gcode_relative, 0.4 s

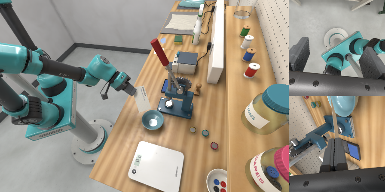R 593 -340 1060, 56 -46 -69, -50 48 -72, 0. L 333 36 1443, 26 -32 -91, -67 -74 7, 94. Camera 586 -786 1572, 8 61 -79, 95 -28 -12

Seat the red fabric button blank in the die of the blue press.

T1 G91 G1 X6.9 Y87.6 Z-14.2 A-6.5 B0.1 C-7.8 S0.0
